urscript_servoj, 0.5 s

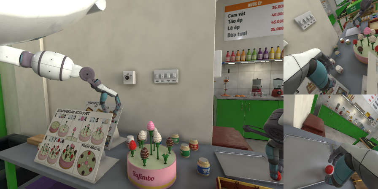R joints 98 66 -117 84 46 -38 78, 726 -596 45, 1 0 -100, 88 -48 1, 45, tips 21 25 153, 34 90 154, 9 90 154. L joints 112 54 -111 103 88 -38 6, 718 188 245, 0 0 -100, -71 70 0, 30, tips 21 -33 153, 34 -84 155, 9 -84 155. Torso joints 535. Base. Camera 34 -296 417, 92 37 -9, 37 -93 -2
servoj([1.7129, 1.1590, -2.0501, 1.4620, 0.8037, -0.6610, 1.3611]) # right
rq_move(159) # right
set_thumb([0.021, 0.025, 0.153]) # right
set_index([0.034, 0.090, 0.154]) # right
set_middle([0.009, 0.090, 0.154]) # right
servoj([1.9612, 0.9436, -1.9288, 1.8029, 1.5315, -0.6697, 0.1031]) # left
rq_move(190) # left
set_thumb([0.021, -0.033, 0.153]) # left
set_index([0.034, -0.084, 0.155]) # left
set_middle([0.009, -0.084, 0.155]) # left
set_torso([0.535])
set_base([0.000, 0.000, 0.0000])

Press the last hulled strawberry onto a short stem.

servoj([1.6880, 1.1482, -2.0444, 1.4417, 0.7991, -0.6390, 1.3713]) # right
rq_move(187) # right
set_thumb([0.021, 0.032, 0.153]) # right
set_index([0.034, 0.083, 0.154]) # right
set_middle([0.009, 0.082, 0.154]) # right
servoj([1.9604, 0.9432, -1.9290, 1.8021, 1.5324, -0.6696, 0.1021]) # left
rq_move(189) # left
set_index([0.034, -0.083, 0.155]) # left
set_middle([0.009, -0.083, 0.155]) # left
set_base([0.000, 0.000, -0.0001])
